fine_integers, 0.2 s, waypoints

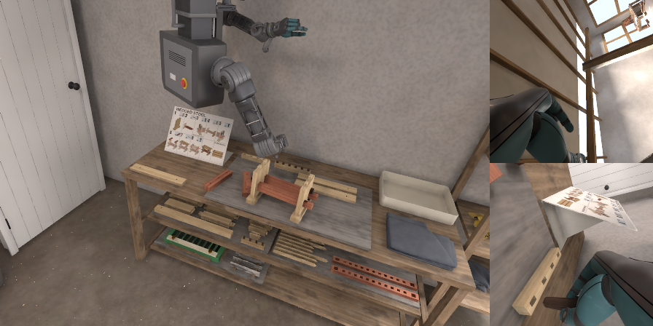R 486 -54 897, 58 34 -74, -46 89 5, 4, tips 16 32 124, 16 59 125, 6 44 65, -10 42 58. L 391 -264 1631, 69 -72 0, 64 61 -47, 22, tips 16 -21 124, 15 -72 125, 7 -43 74, -10 -40 66. Base. Camera -723 -1198 1811, 57 63 -52, 77 -63 9
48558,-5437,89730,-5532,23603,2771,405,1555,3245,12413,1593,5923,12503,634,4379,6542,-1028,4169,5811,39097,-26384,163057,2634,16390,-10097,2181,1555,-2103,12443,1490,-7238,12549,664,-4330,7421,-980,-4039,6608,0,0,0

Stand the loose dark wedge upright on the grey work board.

48678,-4878,89011,-6171,22924,2531,0,1608,3842,12249,1679,5415,12326,623,4373,6606,-1026,4172,5802,39093,-26391,163062,2640,16396,-10095,2181,1556,-2103,12443,1490,-7238,12549,664,-4330,7421,-980,-4039,6608,-13,10,0
